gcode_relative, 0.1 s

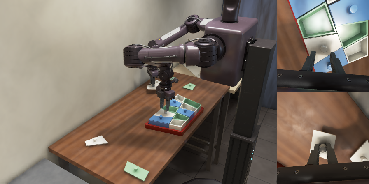R 578 -200 916, 0 0 -100, 75 -67 0, 17. L 329 77 951, 0 0 -100, -95 33 0, 36. Base. Camera -284 1243 1739, 50 -73 -46, -83 -56 -1

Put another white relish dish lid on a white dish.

T1 G91 G1 X-14.6 Y12.6 Z15.4 A0.1 B0.0 C-1.0 S9.8
T2 G91 G1 X8.9 Y15.3 Z-0.4 A-0.1 B0.1 C3.1 S35.8
